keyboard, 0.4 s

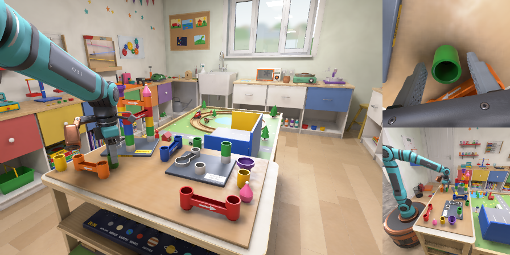R -290 337 665, -1 100 0, 53 0 -85, 56. Camera 1151, -1 33 94, 100 2 0

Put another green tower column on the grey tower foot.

> f8
